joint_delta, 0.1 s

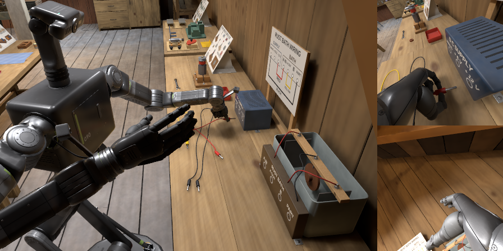R joints 51 83 -37 133 -34 -11 -160, 403 -177 523, 25 96 9, 86 -26 43, 96, tips 15 -12 123, 21 106 124, 4 106 125, -13 107 122, -28 104 102. L joints 17 47 -3 86 14 -96 116, 440 583 46, 38 0 -92, 40 -90 17, 3, tips 19 -33 107, 20 -56 108, 6 -46 62, -10 -43 56, -22 -42 51. Torso joints 358. Base. Camera 596 -674 840, -23 80 -55, 97 26 -3

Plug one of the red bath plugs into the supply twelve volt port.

R501500500500501500500500 L528498475469499508509498t502484490i501515490m500500500r500500500l501501500 B500500500
